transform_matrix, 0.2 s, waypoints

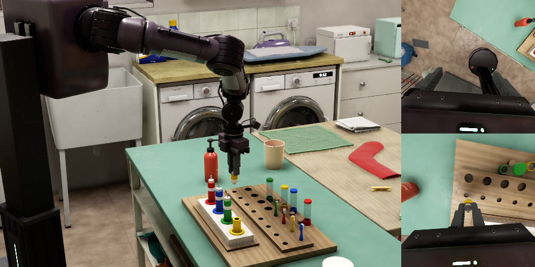R 496 -249 113, 0 0 -100, -19 -98 0, 15. L 369 300 534, 0 0 -100, 0 -100 0, 110. Base. Camera -718 -1385 809, 65 69 -32, 72 -69 -3
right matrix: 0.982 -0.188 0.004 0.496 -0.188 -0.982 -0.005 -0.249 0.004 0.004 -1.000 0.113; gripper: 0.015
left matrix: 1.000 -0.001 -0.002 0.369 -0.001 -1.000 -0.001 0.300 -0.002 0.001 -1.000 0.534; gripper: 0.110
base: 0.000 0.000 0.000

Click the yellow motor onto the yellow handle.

right matrix: 0.982 -0.189 0.002 0.472 -0.189 -0.982 -0.004 -0.272 0.003 0.003 -1.000 0.150; gripper: 0.000
left matrix: 1.000 -0.001 -0.003 0.369 -0.001 -1.000 -0.001 0.300 -0.003 0.001 -1.000 0.534
